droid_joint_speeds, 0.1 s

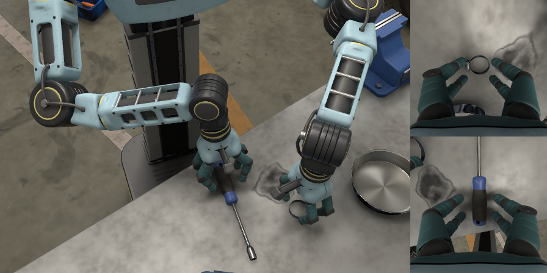R joints 47 19 -60 101 -136 97 -23, 464 -18 923, 18 11 -98, -5 -99 -12, 50, tips 19 -33 131, 19 33 131, -19 33 131, -19 -33 131. L joints 76 18 -86 60 -101 84 -129, 577 111 913, 0 0 -100, -99 -14 0, 42, tips 19 29 131, 19 -29 131, -19 -29 131, -19 29 131. Torso joints 746. Camera 903 -221 1726, -55 20 -81, 33 94 0

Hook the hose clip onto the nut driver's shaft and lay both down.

[-0.05, 0.02, -0.07, -0.03, -0.08, -0.12, -0.02, 0.64, 0.000, 0.026, 0.000, 0.000, -0.026, 0.000, 0.000, -0.026, 0.000, 0.000, 0.025, 0.000, -0.07, -0.07, -0.02, -0.13, -0.02, -0.08, -0.02, 0.71, 0.000, -0.025, 0.000, 0.000, 0.026, 0.000, 0.000, 0.026, 0.000, 0.000, -0.027, 0.000, 0.000]
